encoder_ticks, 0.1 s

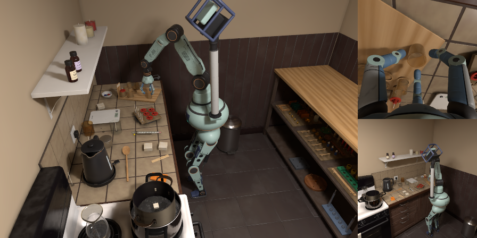R joints 28 21 116 3 38 -100, 382 -202 985, 1 -1 -100, 35 94 0, 56, tips 0 -36 147, 31 18 147, -31 18 146. Torso joints 315. Base. Camera 329 1704 2034, -8 -81 -57, -99 11 -2
2363,2292,3372,2085,2476,913,56,0,-36,147,31,18,147,-31,18,146,315,0,0,2048

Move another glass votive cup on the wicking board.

2363,2310,3377,2087,2452,911,56,0,-37,147,31,18,147,-31,18,146,315,0,0,2048
